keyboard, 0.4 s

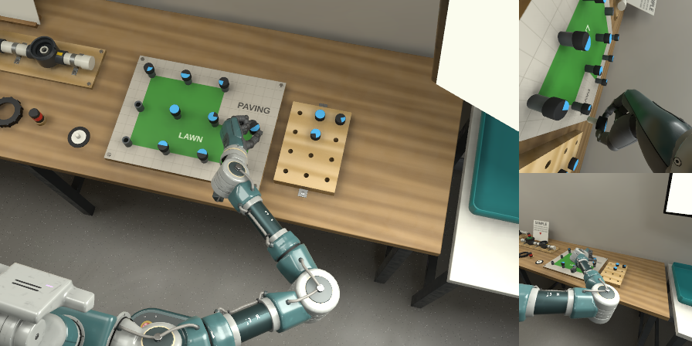R -104 1376 613, 61 57 55, -67 0 74, 12, tips 15 27 124, 15 65 125, 6 44 64, -10 42 57, -22 41 51. Base. Camera 1489, -6 94 33, 100 6 0

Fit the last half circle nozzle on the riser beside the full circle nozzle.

> a84 w28 q11 x12 ring 0 1 -1
